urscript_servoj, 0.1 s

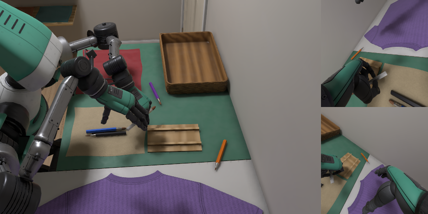R joints 144 56 -78 120 -88 98 -116, 473 -153 234, 0 0 -100, 100 0 0, 96, tips 15 -12 123, 21 106 124, 4 106 125, -13 107 122, -28 104 102. L joints 108 42 -74 123 73 -76 47, 489 4 62, -5 -3 -100, -81 59 2, 1, tips 18 -34 106, 18 -56 108, 7 -45 62, -10 -42 56, -22 -42 51. Torso joints 90. Base. Camera 589 -859 937, -1 74 -68, 100 2 0
servoj([2.5046, 0.9776, -1.3695, 2.0970, -1.5310, 1.7142, -2.0228]) # right
rq_move(0) # right
set_thumb([0.015, -0.012, 0.123]) # right
set_index([0.021, 0.106, 0.124]) # right
set_middle([0.004, 0.106, 0.125]) # right
set_ring([-0.013, 0.107, 0.122]) # right
set_little([-0.028, 0.104, 0.102]) # right
servoj([1.8921, 0.7277, -1.2976, 2.1417, 1.2725, -1.3201, 0.8180]) # left
rq_move(251) # left
set_thumb([0.018, -0.034, 0.106]) # left
set_index([0.018, -0.056, 0.108]) # left
set_middle([0.007, -0.045, 0.062]) # left
set_ring([-0.010, -0.042, 0.056]) # left
set_little([-0.022, -0.042, 0.051]) # left
set_torso([0.090])
set_base([0.000, 0.000, 0.0000])

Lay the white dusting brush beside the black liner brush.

servoj([1.8635, 0.7620, -1.2633, 2.1900, 1.3649, -1.2766, 0.6739]) # left
rq_move(255) # left
set_thumb([0.018, -0.038, 0.104]) # left
set_index([0.020, -0.050, 0.105]) # left
set_little([-0.021, -0.041, 0.051]) # left
